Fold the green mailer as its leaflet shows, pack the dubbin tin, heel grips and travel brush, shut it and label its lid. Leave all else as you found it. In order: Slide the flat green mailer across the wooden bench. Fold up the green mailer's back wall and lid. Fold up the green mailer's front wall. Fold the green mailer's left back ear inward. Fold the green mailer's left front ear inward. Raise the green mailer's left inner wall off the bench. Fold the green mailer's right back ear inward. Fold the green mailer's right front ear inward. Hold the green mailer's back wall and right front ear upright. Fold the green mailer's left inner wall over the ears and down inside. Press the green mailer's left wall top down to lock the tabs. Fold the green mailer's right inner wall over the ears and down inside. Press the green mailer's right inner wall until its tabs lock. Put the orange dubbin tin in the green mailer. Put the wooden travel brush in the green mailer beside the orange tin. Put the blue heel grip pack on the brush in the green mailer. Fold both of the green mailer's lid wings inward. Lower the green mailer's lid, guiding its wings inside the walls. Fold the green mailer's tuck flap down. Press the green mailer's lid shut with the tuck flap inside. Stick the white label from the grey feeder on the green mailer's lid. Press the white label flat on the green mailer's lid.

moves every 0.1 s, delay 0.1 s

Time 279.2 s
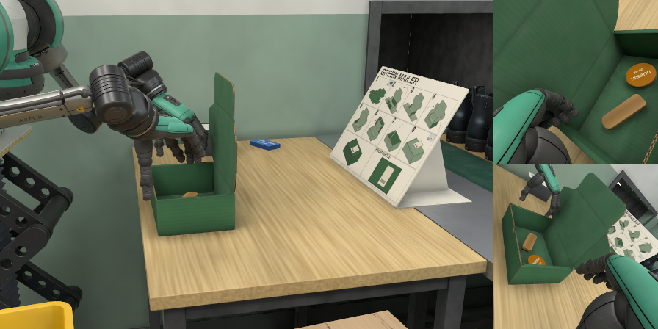C517 R466575476510597523541474588096t515488623i521606624m504607625r487607621l473601604e373544425 L460590570501600499404501527076t514499625i521408626m504408626r487407621l473408608e389579637

L500498561501488500500
L506498560501485500500
L515497558500482501500
L523497555500480501500
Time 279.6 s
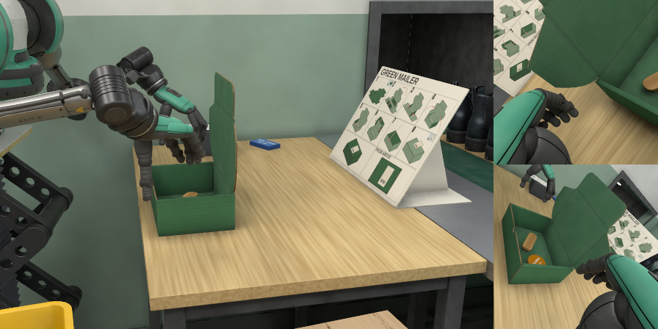C517 R466575476510597524541474587096t515488623i521606624m504607625r487607621l473601604e373544425 L459589595501600500401501511076t514499625i521408626m504408626r487407621l473408608e376573651

L530498552501479500500
L535499549501479500500
L538499547501480500500
L540500546501481500500
